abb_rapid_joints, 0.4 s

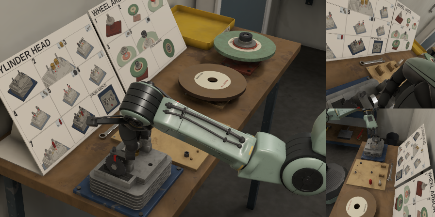R joints -37 20 91 -40 -99 68, 602 227 127, 5 -4 -100, 74 -67 7, 1, tips 22 40 128, 25 67 131, 8 54 76, -13 51 68. Torso joints 774. Camera -163 904 918, 59 -60 -55, -69 -72 5
MoveAbsJ [-36.8,20.0,91.3,-40.4,-98.8,68.1], vmax, fine, tool0;
g_MoveTo 1.3;
Set_thumb [22.2,40.0,128.2];
Set_index [24.9,67.1,130.6];
Set_middle [8.2,53.8,75.7];
Set_ring [-13.4,51.2,67.8];
Set_torso [773.9];

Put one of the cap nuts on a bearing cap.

MoveAbsJ [-37.4,19.1,91.2,-41.2,-97.7,70.0], vmax, fine, tool0;
g_MoveTo 0.0;
Set_thumb [23.2,44.0,127.2];
Set_index [25.8,61.9,127.9];
Set_middle [8.2,53.8,75.6];
Set_ring [-13.4,52.2,66.8];
